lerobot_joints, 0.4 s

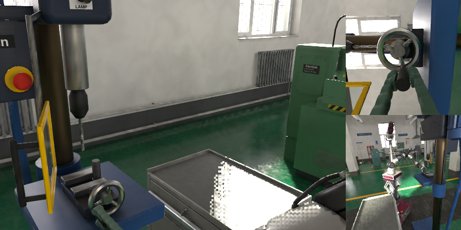R joints 114 -64 129 102 104 -48 52, 665 100 1172, 71 -71 1, -13 -14 -98, 17. Torso joints 314. Camera 419 688 1612, 13 -95 -30, -99 -13 0
{"j1.pos": 113.5, "j2.pos": -63.8, "j3.pos": 129.3, "j4.pos": 102.3, "j5.pos": 104.2, "j6.pos": -48.5, "j7.pos": 52.0, "grip.pos": 18, "t1.pos": 314.3}

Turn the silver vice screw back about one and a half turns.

{"j1.pos": 113.5, "j2.pos": -65.6, "j3.pos": 130.4, "j4.pos": 105.7, "j5.pos": 101.9, "j6.pos": -48.1, "j7.pos": 11.6, "grip.pos": 10, "t1.pos": 315.1}
